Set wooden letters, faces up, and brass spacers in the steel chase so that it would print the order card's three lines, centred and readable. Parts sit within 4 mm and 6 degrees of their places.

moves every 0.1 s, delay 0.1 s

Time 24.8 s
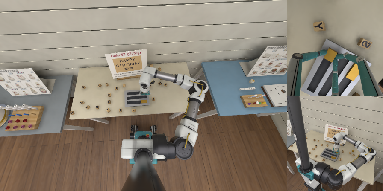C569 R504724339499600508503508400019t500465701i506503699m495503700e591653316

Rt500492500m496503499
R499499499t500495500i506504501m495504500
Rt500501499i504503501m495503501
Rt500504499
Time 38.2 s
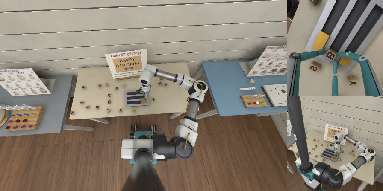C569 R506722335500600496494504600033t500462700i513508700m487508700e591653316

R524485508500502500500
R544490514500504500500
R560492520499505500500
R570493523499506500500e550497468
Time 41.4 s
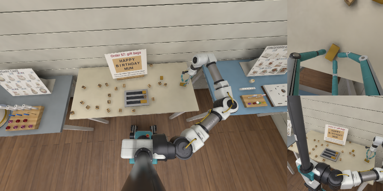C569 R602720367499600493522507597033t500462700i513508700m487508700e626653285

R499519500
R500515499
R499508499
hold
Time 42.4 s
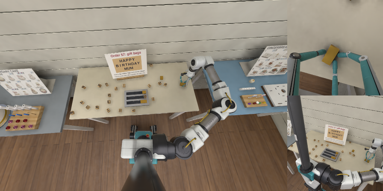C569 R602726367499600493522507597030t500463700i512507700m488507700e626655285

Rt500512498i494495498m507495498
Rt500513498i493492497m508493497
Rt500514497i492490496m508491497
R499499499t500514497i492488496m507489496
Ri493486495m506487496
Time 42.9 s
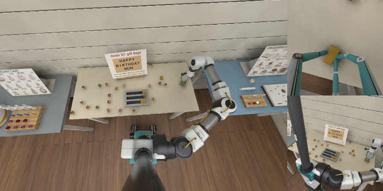C569 R602726367499600493522507597019t500468700i506506700m494506700e626655285

Ri493485495m506486495
hold
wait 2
R499494499
R499488499
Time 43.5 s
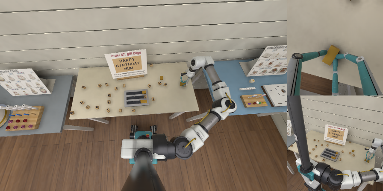C569 R602726367499600493522507597019t500466700i506504700m494504700e626655285

R499478499
R497470498500501500500
R489469494500506499500
R477474489500513499500
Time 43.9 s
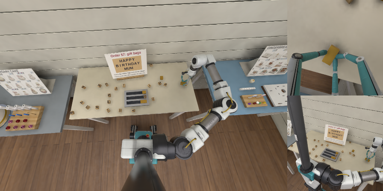C569 R602719367499600493523507597019t500466700i506504700m494504700e626653285

R461482483500523498500e500493500
R448488477500531498500
R439492473500537498500
R435494472500539498500
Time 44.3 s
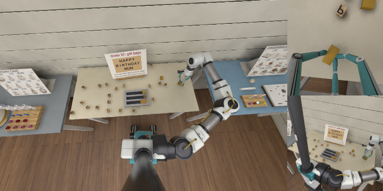C569 R590715362499600494545506589019t500466700i506504700m494503700e626651285

R434495471500540498500
R434495471500540498500
R435495471500540498500
R435495471500541498500e487499516
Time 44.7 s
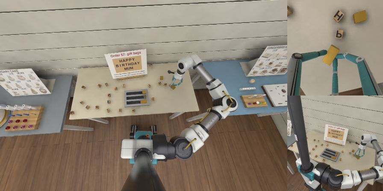C569 R567714353500600495582503557019t500466700i506504700m494503700e623651288

R435496471500541499500e484497518
R435497471500541499500e480496521
R435497471500540499500
R435498471500540498500
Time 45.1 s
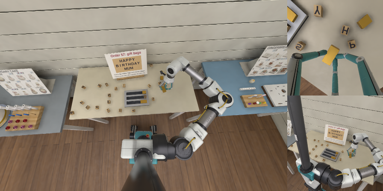C569 R547714345500600496599501517019t500466700i506503700m494503700e617650295

R435499471500540499500
R434499471500541499500
R435499471500541499500
R435499471500541499500e460495528
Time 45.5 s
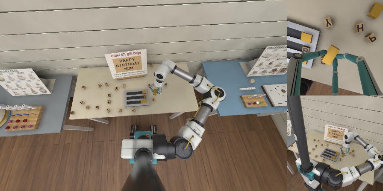C569 R527714337500600496596499473019t500466700i506503700m494503700e607649305

R435500471500540499500e458494527
R435500471501540499500
R435501471501540499500
R435501471501540499500
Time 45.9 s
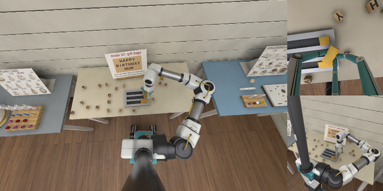C569 R506715329500600497576498435019t500466700i506503700m494503700e593647314

R435501471501541499500
R435501471501541499500
R434502471501541500500
R436502471501539500500
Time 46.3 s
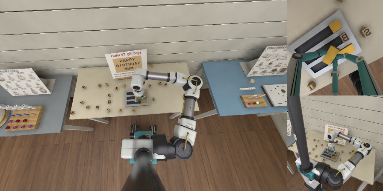C569 R489715322500600498546498411019t500466700i506503700m494503700e579646320

R445502475500534500500
R456501480500527500500
R473500487500517500500
R486499493
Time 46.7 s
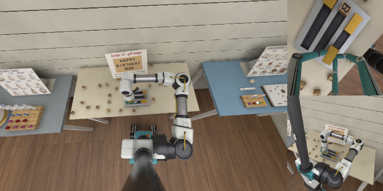C569 R471717315500600498509498400019t500466700i506503700m494503700e560645325

hold
hold
hold
hold
R499498499501501500500
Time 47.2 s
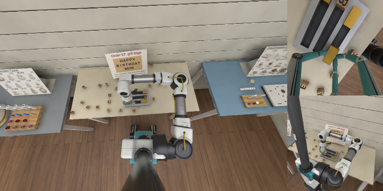C569 R470717314500600498506498400019t500466700i506503700m494503700e558644325

R500502499500501500500
R500509498498501500500
R500514498497500501500
R500514499
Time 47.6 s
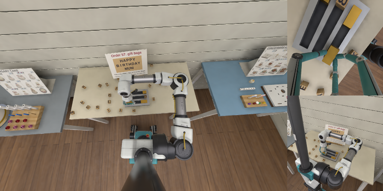C569 R470719314499600496506496400019t500466700i506503700m494503700e559646325

R500510499
R499505500500500500500
hold
R498500501
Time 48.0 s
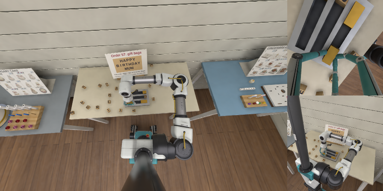C569 R470722314499600495506495400019t500466700i506503700m494503700e559648325

R498501500502500500500
R498502498504500500500
R498503496507500500500e499493500
R498503495508500501500e497491499
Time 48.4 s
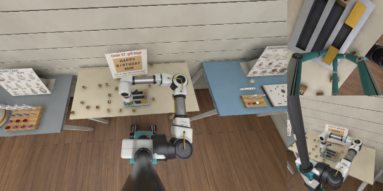C569 R470723314499600497506497400019t500466700i506503700m494503700e559648325

R498502496507500501500
hold
R499500498502500500500
hold
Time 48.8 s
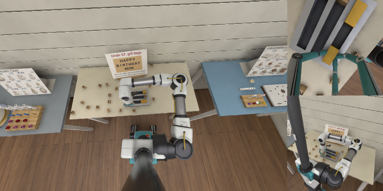C569 R470724314498600504506504400019t500465700i506503700m494503699e558646325

Rt500511499m501500500
Rt500513498
Rt500507499i506504500m493504500
Rt500505498i505503499m495502499
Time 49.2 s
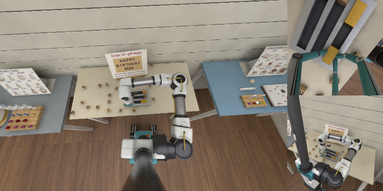C569 R470724314498600504506504400020t500465701i506504699m494505699e558646325

Rt500503498m494501499
Rt500500498i507502499m493501499
Rt500498499i509502501m492501500
Rt500496500i507501502m497501501
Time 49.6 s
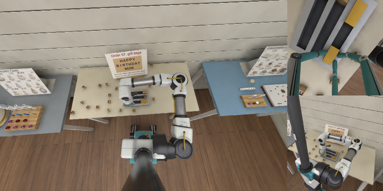C569 R470724314498600504506504400033t500464699i514507698m485507698e558646325

Rt500496502i500500502m502500501
Rt500499502i494498501m505499501
Ri494500501
Rt500502500i493501501
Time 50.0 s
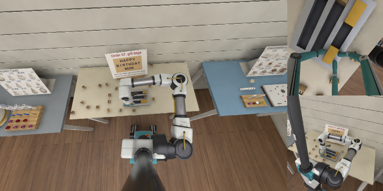C569 R470724314498600504506505400031t500461701i511506700m488506700e558646325

Ri495501501m501500500
Ri497502501
Rt500501500i501502501
Ri505502500
Ri506501499
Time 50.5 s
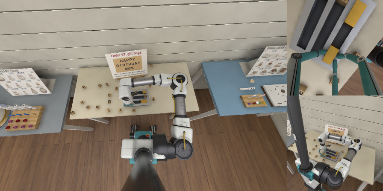C569 R470724314498600504506505400027t500463701i508506700m488506700e558646325

R499495499i504498500
R499484499i505498500
R493477497500498500500i502499500
R482479493501494500500i500501500
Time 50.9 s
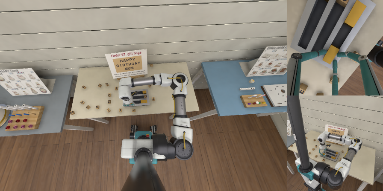C569 R470722314498600504506504400030t500463701i513505700m488506700e558645325

R465485487501488500500t500499499i499502500m499501500
R447490480501481499500i499502500
R434493475501477499500
R427496472501475499500i500501500m499501500
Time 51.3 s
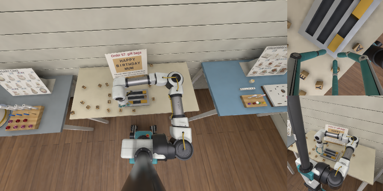C569 R456717310498600505523505403031t500462700i513507700m488507700e543642325

R425501471501474500500
R425505471501474501500
R432508473502476501500
R443509477502480501500
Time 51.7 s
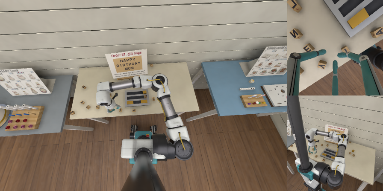C569 R433718302498600505549505413032t500462700i513507700m487508700e520643321

R460507483501485501500
R477504490
hold
hold
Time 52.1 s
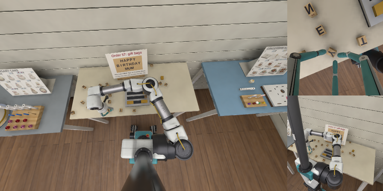C569 R423720298497600505560506420032t500462700i513507700m487508700e511644318

hold
R500499499501500500500
hold
hold
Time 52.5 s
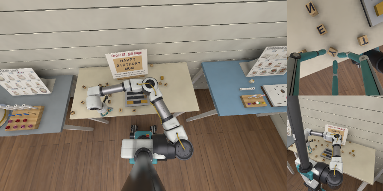C569 R422720298496600505560507420032t500462700i513507700m487508700e511644318

R502503500500499500500
R504506500500498500500
R504511500
R503513500500498500500
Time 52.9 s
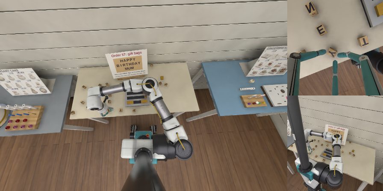C569 R423721298496600506561507421032t500462700i513507700m487508700e511645318

R501514500
R500512499
R500508499
hold
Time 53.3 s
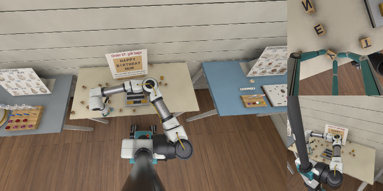C569 R423725298496600505562507422032t500462700i513507700m487508700e512647318

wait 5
R501499499
R502500499
hold
hold
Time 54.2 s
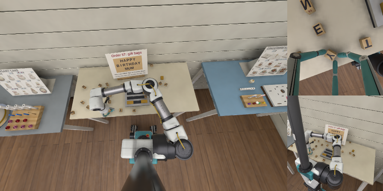C569 R424726298496600506562507422032t500462700i513507700m487508700e512647318

R500499499
hold
hold
Rt500505500i498499501m502499501
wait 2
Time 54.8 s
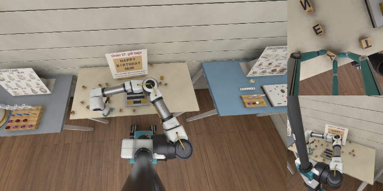C569 R424726298496600505562507422030t500465700i512507700m488507700e512647318

Rt500505500i497498500m503498500
Rt500505499i497497499m504497499
Rt500506499i496496499
Rt500506499m504496499
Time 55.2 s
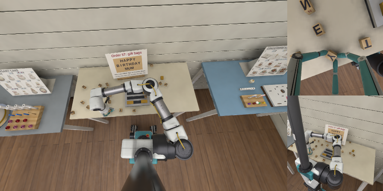C569 R424726298496600505562507422026t500467700i511507701m490507701e512647318

Ri496495498m504495498
Ri496494498m503494498
Rm503494498
hold
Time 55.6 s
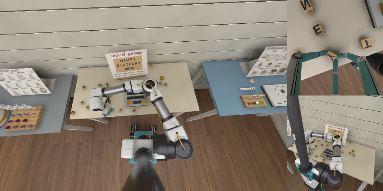C569 R424726298496600505562507422023t500467700i509506700m491506700e512647318

hold
R500485499
R501472500500499500500
R505467504501492500500
R511473508501481499500
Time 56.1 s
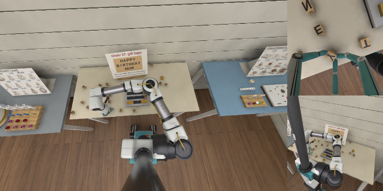C569 R424723298496600506562507422023t500467700i509506700m491505700e512646318

R518483515501467498500
R524488521501455497500
R529492525502447496500
R531494527502444496500
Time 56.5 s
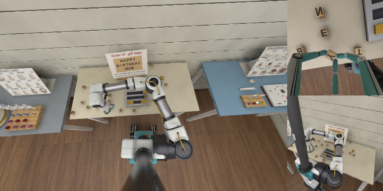C569 R428716302496600505582506443023t500467700i509506700m491505700e518643320

R532495527502442496500
R531496527502442496500
R531497527502442496500
R531498527502442496500
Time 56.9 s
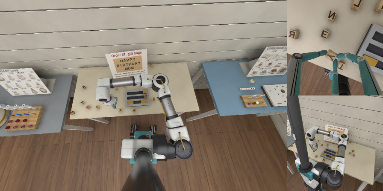C569 R440714312497600505600503509023t500467700i509506700m491505700e531643324

R531499527502442495500
R531500527502442495500
R531501527502442495500
R531503527501442496500
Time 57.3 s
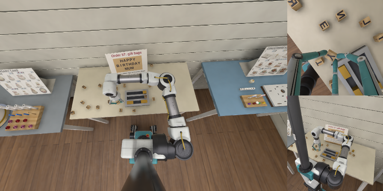C569 R448714319498600506580498560023t500467700i509506700m491505700e538644325

R531504527501442496500
R530504526501443496500
R526504523501450496500
R520503518501460497500
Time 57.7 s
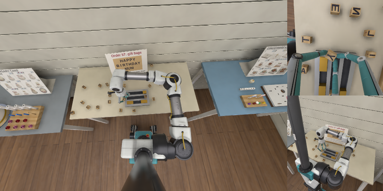C569 R460716329499600506522495597023t500467700i509506700m491505700e551646326

R512502511500475498500
hold
hold
hold
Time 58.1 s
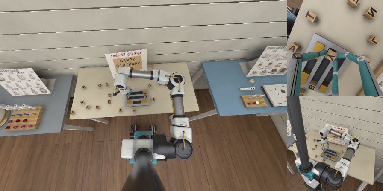C569 R464717333499600505494495600023t500467700i509506700m491505700e553646325

R499499499
hold
hold
hold
R498499499
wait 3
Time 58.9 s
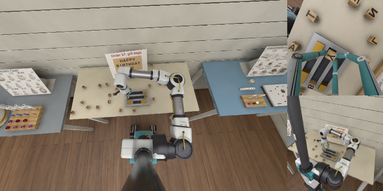C569 R464716333499600505493495600023t500467700i509506700m491505700e553646326

hold
R499505499501499500500
R499511500502499500500
R500514500
R500513500
R500508498
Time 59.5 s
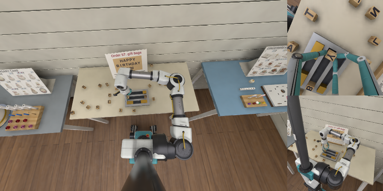C569 R464720333499600507493493599023t500467700i509506700m491505700e553648326

hold
R499502497
R499501497
R498503498497500500500
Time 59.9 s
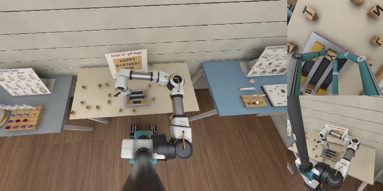C569 R464722333499600507493493599023t500467700i509506700m491505700e554649326

R497504500495500500500
R497505502493500499500
R497505503493500499500
R498503502494500499500
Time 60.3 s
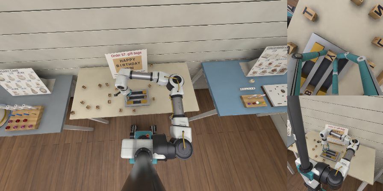C569 R464723333499600503493497600023t500467700i509506700m491505700e553650326

hold
hold
hold
hold
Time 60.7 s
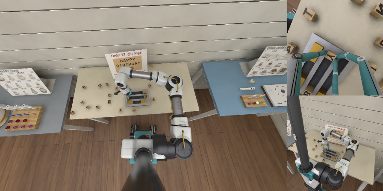C569 R463724333500600497493503600023t500466700i509506700m491505700e552652326

Rt500496500i502501499m498501499
hold
Rt500495500
Rt500495500i504502501m496502501
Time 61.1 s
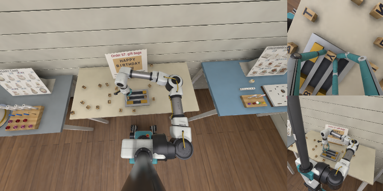C569 R463724333500600497493502600027t500463700i510506699m490506699e552652326

Rt500497500i503501501m497502501
Rt500499500m498501501
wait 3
R499489499t500499499
R498480501m500500499
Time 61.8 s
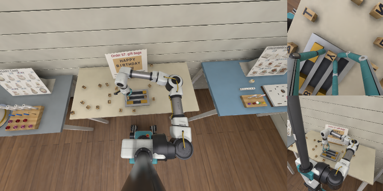C569 R463724333500600497493502600033t500460700i513507700m487508700e552652326

R495477510
R491482523t500501501
R486488542499500499500t500502500
R480492557498500499500t500502500
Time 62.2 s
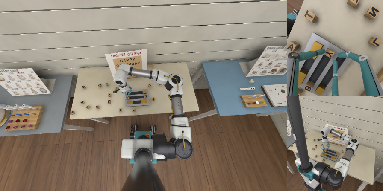C569 R462718337500600497493503600034t500460700i513507700m487508699e549649326

R477497567497499499500
R476503569
R479508561498499499500
R484509548
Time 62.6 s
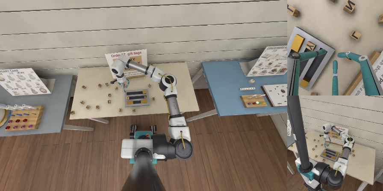C569 R457717355500600494492506599033t500462699i513507700m487508699e539649325

R490507530
hold
hold
hold
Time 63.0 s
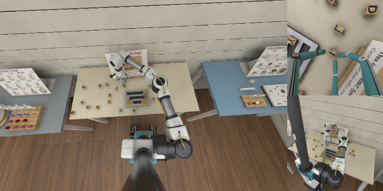C569 R454719368501600492492508599033t500462699i513507700m487508699e527650323

hold
hold
R500502499500502500500
R501506500500504500500
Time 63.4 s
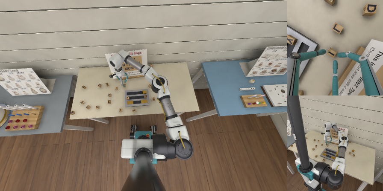C569 R454720368501600493492507599033t500462699i513507700m487508699e527650323

R501511500500504500500
R501514500
R500514499
R500512498
